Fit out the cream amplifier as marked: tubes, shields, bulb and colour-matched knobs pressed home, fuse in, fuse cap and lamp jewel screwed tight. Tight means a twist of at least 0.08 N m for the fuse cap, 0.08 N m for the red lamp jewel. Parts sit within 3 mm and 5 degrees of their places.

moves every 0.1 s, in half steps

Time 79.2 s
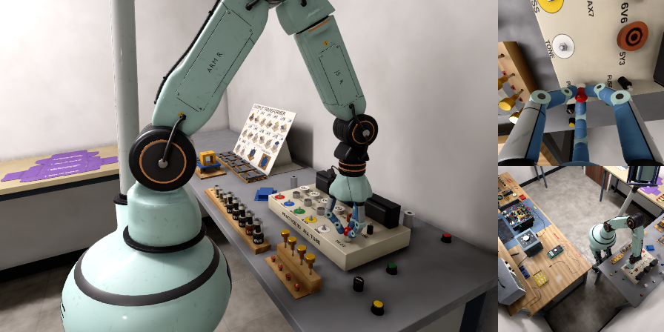C519 R555600410500600500594500465014t500486646i513507645m486508646e510463402

R501498498500610498500
R501498498500612498500
R501498498500614498500
R501498498500612500500
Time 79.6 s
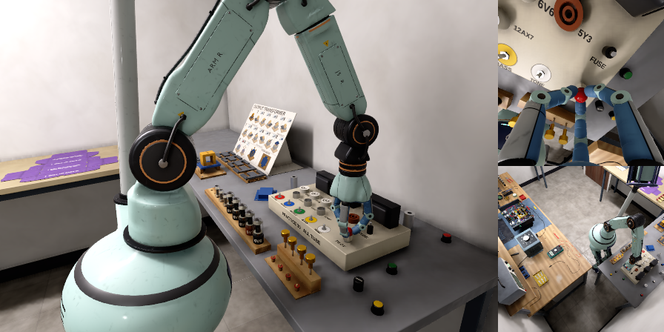C519 R556600410500600500537500407014t500486646i513507645m486507646e510463402

R500498498500612500500i481493489
R500498498500614500500
R500498498500610498500
R500498498500610500500
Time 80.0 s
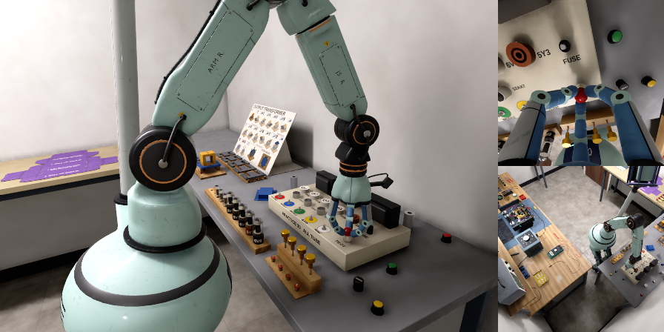C519 R556600410500600500456500410014t500486646i513508645m486507646e510463401

R500498498500608500500
R500498498498588500500
R498498500498562500500
R498498500500536500500
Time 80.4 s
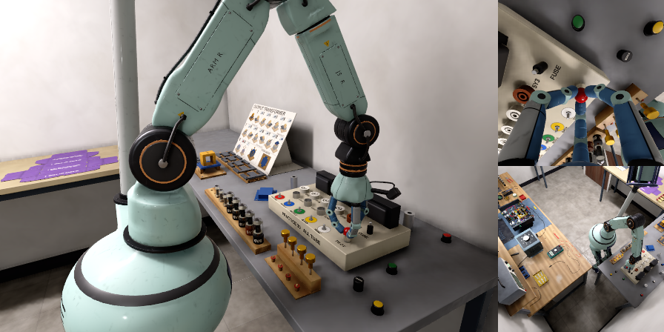C519 R556600410500600500410500456014t500486646i513508645m486507646e510463401

hold
hold
R498498500500470500500t500511495i486494493m515491492
R498498500500438500500t500504499i495498498m505497498
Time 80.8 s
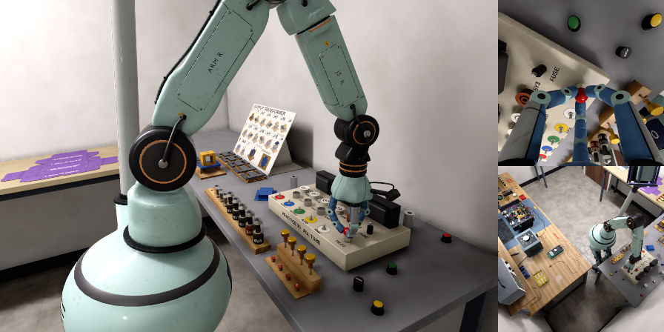C519 R556600410500600500412500453014t500486646i512508645m485507646e510463401

R498498500500414500500t500499500i501500500m499501500
R498498500500396500500t500497500i503501500m498502500
R500500500500390500500t500497499i503502499m497502499
R500500500500388500500
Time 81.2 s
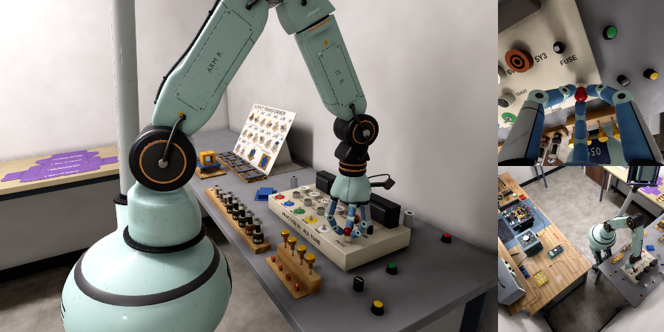C519 R556600410500600500464500407021t500482646i515509646m483509646e510463401

R500500500500388500500i501501500m500501500
R500500500500386500500t500498500i501500501m500501501
R500500500500388500500i502500501
R500500500498390500500t500498501
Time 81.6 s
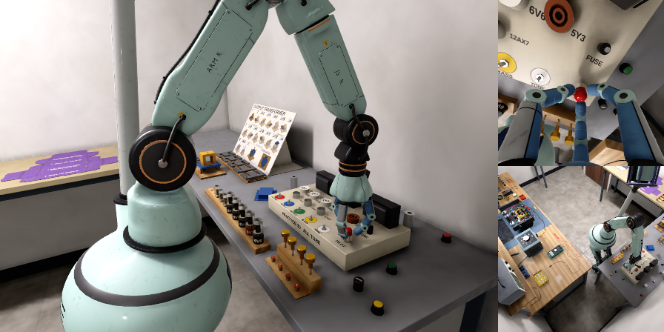C519 R556600410500600500546500411024t500480646i517510646m482510646e510463401

R500500500498388500500
R500500500500388502500
R500500500500388502500i501501500
R500500500500388500500
